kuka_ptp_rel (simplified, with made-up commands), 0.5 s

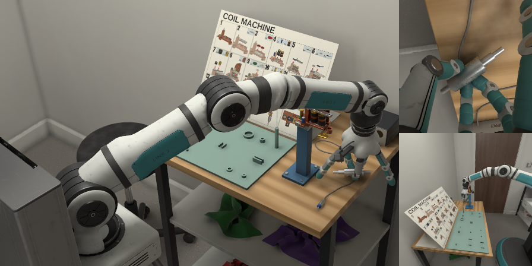R joints 20 63 49 7 67 -59, 752 -226 20, 6 10 -99, 81 58 10, 17, tips 0 -18 147, 94 -31 143, 9 13 146, -8 13 147, -93 -31 144. Torso joints 599. Base. Camera -444 -944 1162, 54 60 -59, 71 -70 -6

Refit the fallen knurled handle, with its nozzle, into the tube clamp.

PTP_REL {A1 0.02, A2 -0.82, A3 0.16, A4 -0.03, A5 0.66, A6 0.07}
GRIP(1.7)
SET_index({index_x -1.5, index_y 0.6, index_z 0.8})
